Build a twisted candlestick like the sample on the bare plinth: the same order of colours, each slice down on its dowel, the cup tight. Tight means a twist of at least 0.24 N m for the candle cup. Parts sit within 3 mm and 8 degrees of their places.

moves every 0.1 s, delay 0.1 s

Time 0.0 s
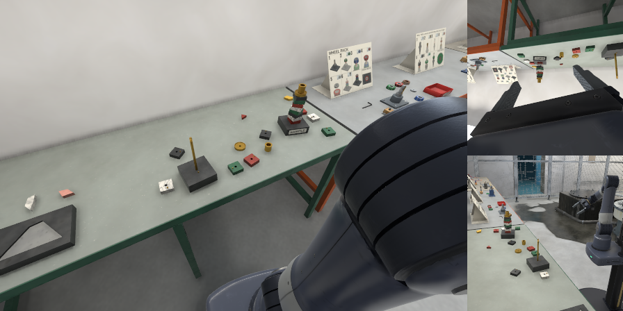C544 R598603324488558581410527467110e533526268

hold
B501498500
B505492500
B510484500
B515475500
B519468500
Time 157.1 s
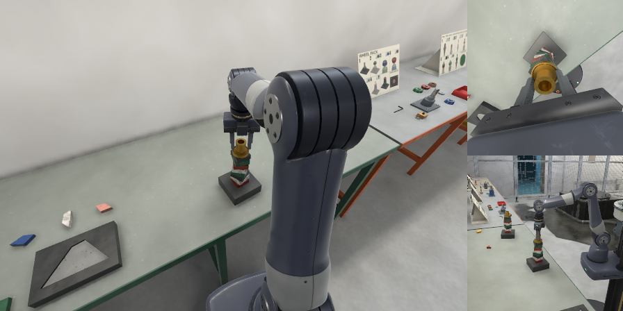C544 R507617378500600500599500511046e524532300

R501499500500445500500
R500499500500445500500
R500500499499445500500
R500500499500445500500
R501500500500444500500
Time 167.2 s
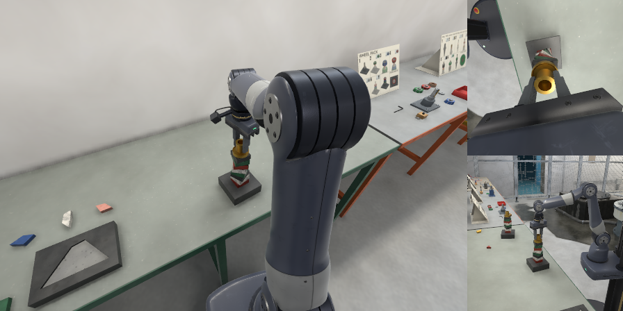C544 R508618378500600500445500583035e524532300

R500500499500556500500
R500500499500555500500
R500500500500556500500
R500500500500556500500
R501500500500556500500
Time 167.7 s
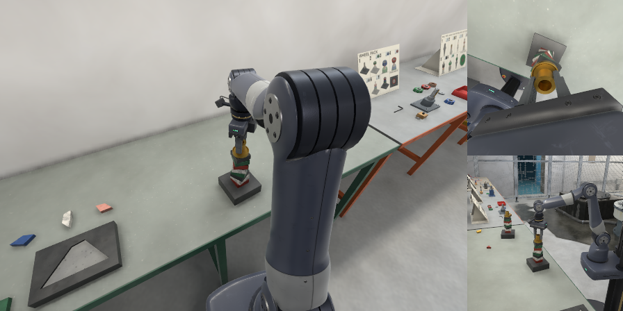C544 R507618378500600499544501590035e524532300

R501500500500556500500
R501500500500556500500
R501500500500556500500
R501500500500556500500
R501500500500556500500
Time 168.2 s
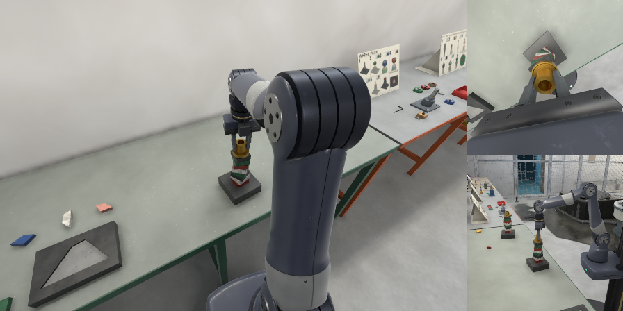C544 R507618378499600500600501496035e524532300

R501500500500556500500
R501499500500556500500
R502499500500555499500
R502499500500556500500
R502499500500556500500
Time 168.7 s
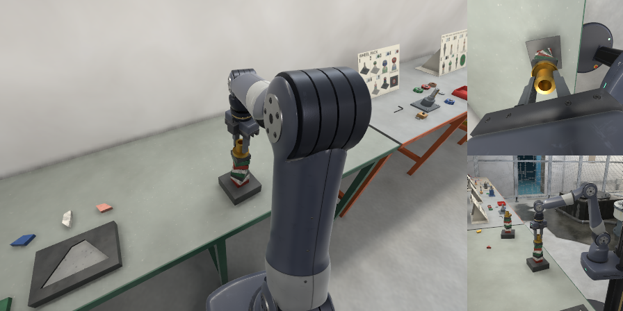C544 R507618378499600500556500417035e524532300

R502499500500556500500
R502499500500556500500
R502499499500556500500
R502499499500556500500
R502499499500556500500
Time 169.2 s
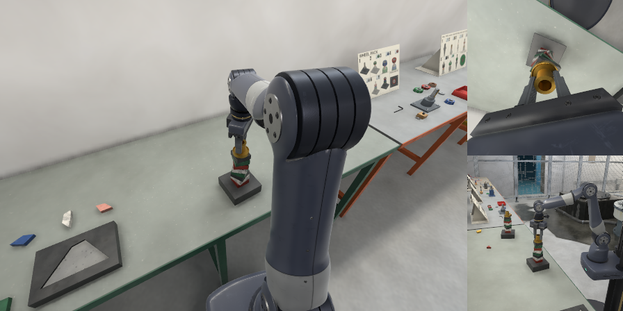C544 R507618378500600500447500415035e524532300

R502499499500552500500
R502499499500533500500
R502499499500512500500
hold
hold
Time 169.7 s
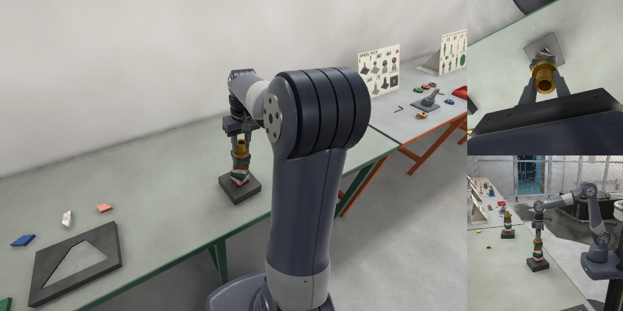C544 R507618378500600500408500461035e524532300

R501499499500499500510
hold
hold
R501499499
R501499499500497500500
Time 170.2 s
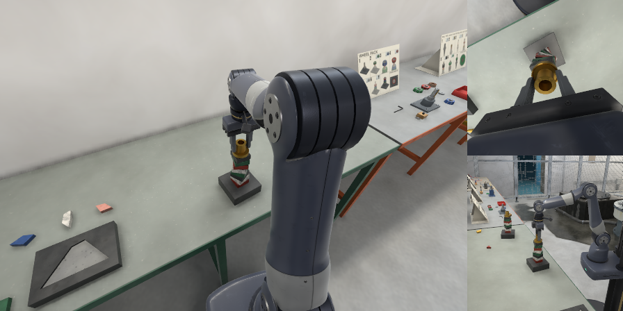C544 R507618378500600500408500461045e524532300

R501500499500479500500
R501500500500460500500
R500500500500451500500
R500499499500449500500
R501499499500449500500
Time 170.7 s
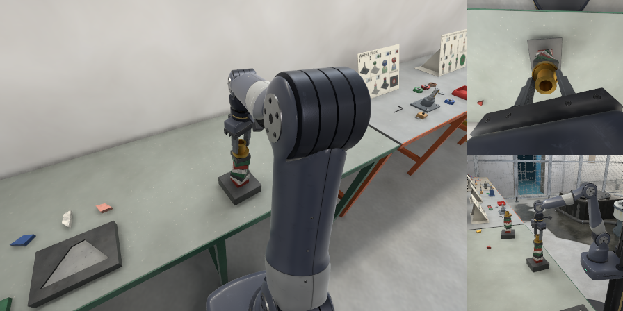C544 R507618378500600500437500422045e524532300

R501499499500449500500
R501500500500449500500
R500500499500449500500
R500500499500450500500
R500499499500449500500
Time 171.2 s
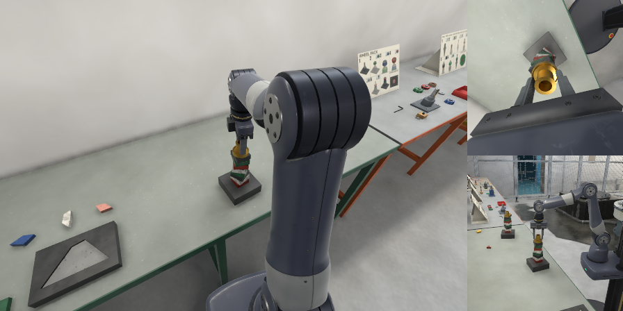C544 R507618378500600500527500404045e524532300

R501499500500449500500
R501499500500449500500
R501500499499449500500
R501500499499450500500
R501500500500450500500
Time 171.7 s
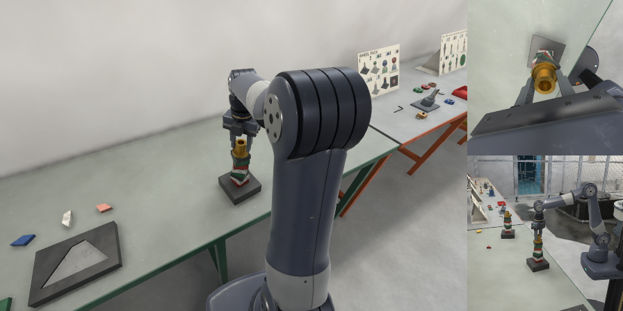C544 R507618378500600499597500475045e524532300

R500499500501449500500
R500499499500450500500
R501499499500452500460
R501501500500471500460
R501501499500490500460
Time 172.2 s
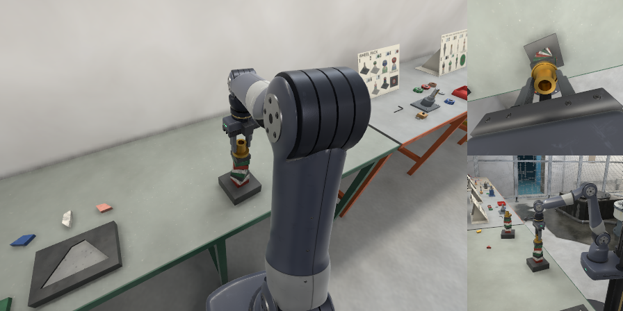C544 R508618378500600500580500560040e524532300

R501501499500498500464
R501501500500500500500
hold
hold
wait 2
R501501500500523500500
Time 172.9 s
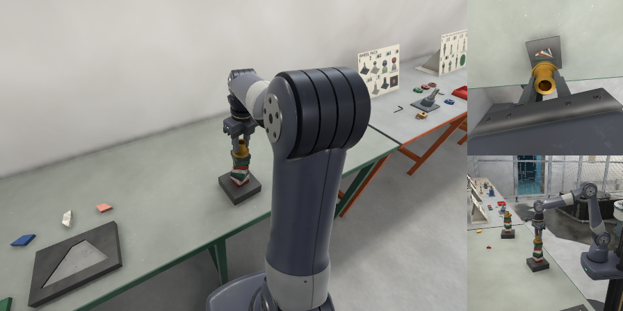C544 R507618378500600500577500563035e524532300

R501501500500546500500
R501501500500555500500
R501501500500555500500
R501501500500555500500
R501501500500555500500
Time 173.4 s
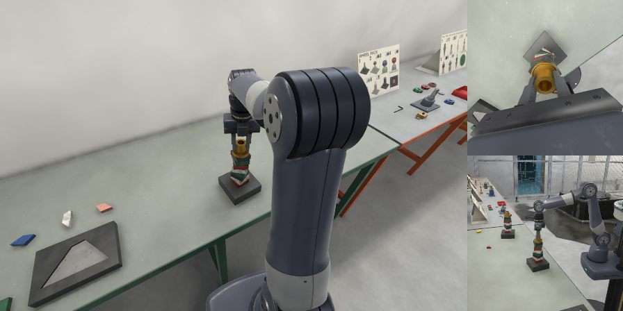C544 R507618378500600500600500496035e524532300

R501501500500555500500
R501500500500556500500
R501500500500555500500
R501500500500555500500
R501500500500555500500
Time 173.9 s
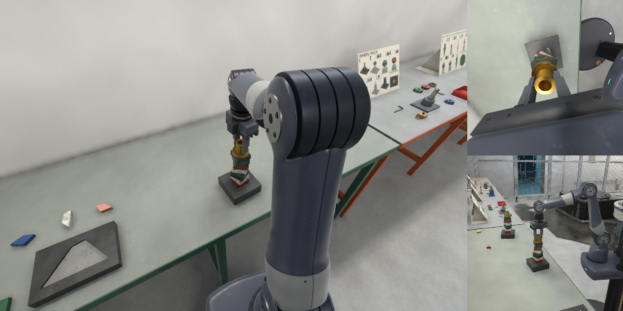C544 R507618378500600500549500413035e524532300

R501500500500551500500
R501500499500533500500
R501500499500515500500
hold
hold
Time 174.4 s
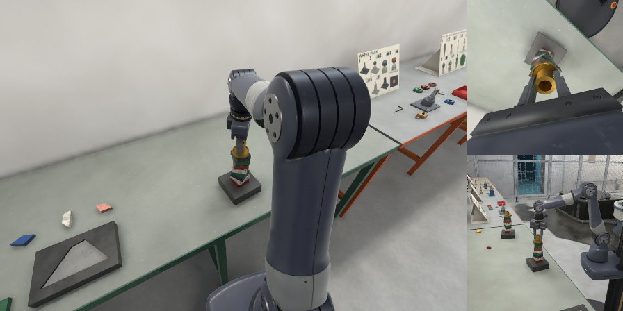C544 R507618378500600500480500402035e524532300

R501500500500516500500
R501500500500530500500
R501500500500535500500
R501500500500534500500
R500500500500523500500
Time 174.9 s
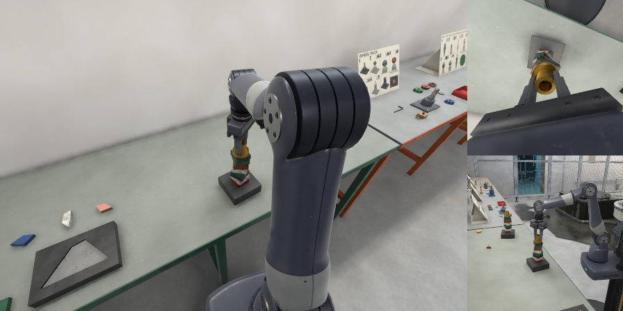C544 R508618378500600499444499417035e524532300

R500500500501511500500
R501500500501505500500
R501500500500503500500
hold
hold
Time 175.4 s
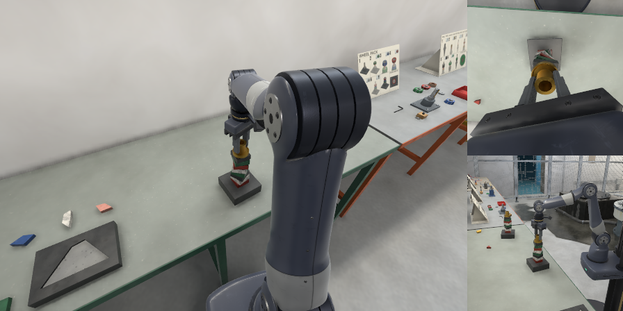C544 R507618378499600500432499426035e524532300

R501499500500502500523
hold
hold
R500499499
hold
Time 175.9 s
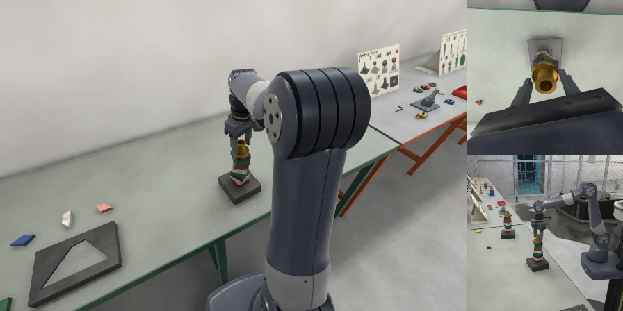C544 R508618378500600500431499428058e524532300

hold
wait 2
R501493500
R501485499
R501475499501500500500
R501467498503500501500
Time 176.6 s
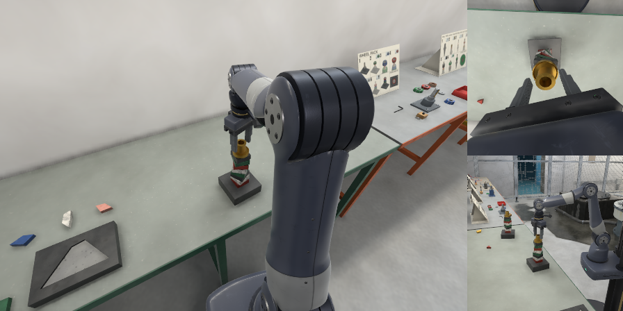C544 R508612378500600500431500428058e524531298

R502460492509500502500
R504458484515500503500
R505467476516500503500
R506481474513500503500
R505491478507500502500
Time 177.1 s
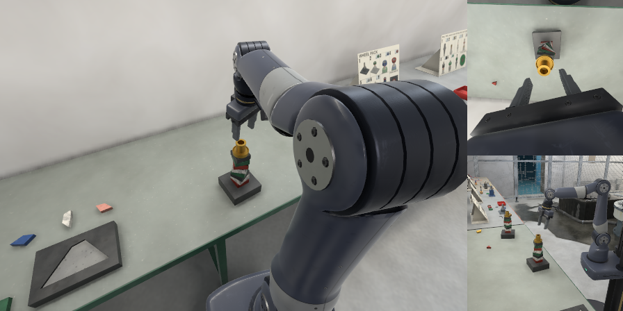C544 R509595369495597523431513429058e529526274

R504497485
R502500494500500500500
R501500498
hold
hold
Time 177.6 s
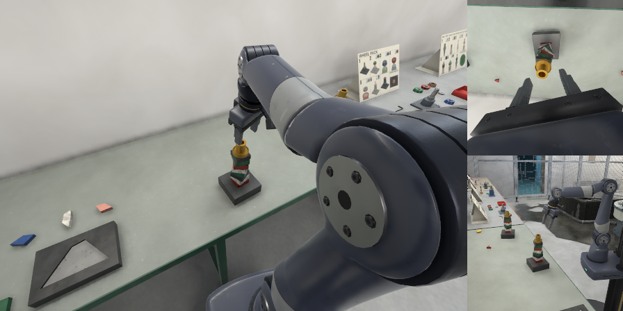C544 R510594365494597525431514429058e530526269

hold
hold
hold
hold
hold
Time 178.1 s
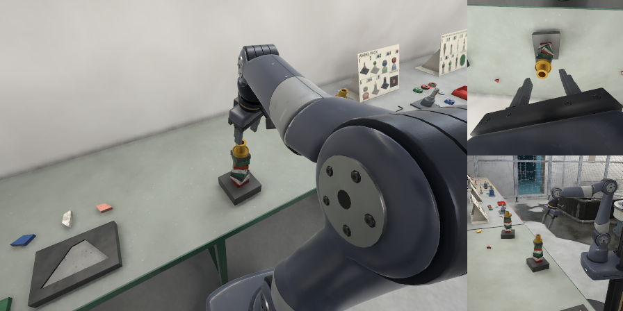C544 R510594365494597525431514429058e530526269

hold
